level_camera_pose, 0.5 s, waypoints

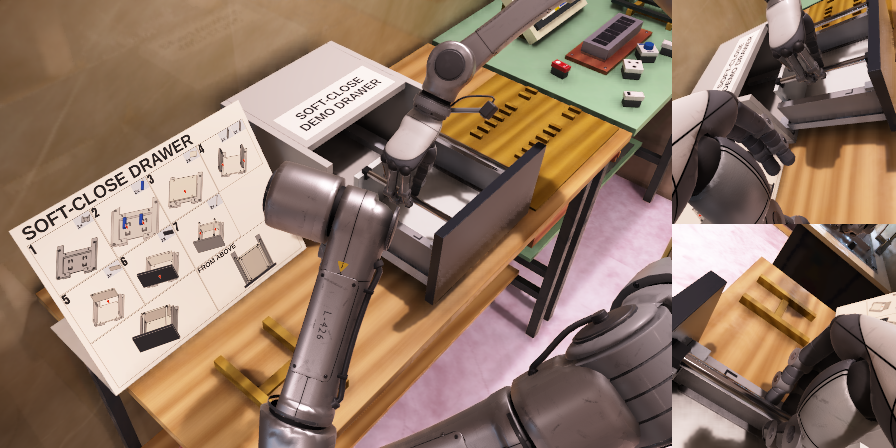R 126 813 874, 1 100 0, -70 1 -72, 12, tips 16 35 133, 26 62 135, 7 63 135, -11 46 60. L -7 714 644, 0 100 0, -13 0 -99, 46, tips 13 -20 134, 25 -82 136, 6 -82 135, -11 -82 131. Base. Camera 976, 0 71 70, 100 0 0
R532703469501600500430501428012t500500500i500500500m500500500r500500500 L498678411500600500487500401046t500500500i500500500m500500500r500500500 B500500500

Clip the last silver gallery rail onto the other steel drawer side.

R532700469501600501430501428017t500500501i500505500m500504500r500497507 L498678411500600500486500401047
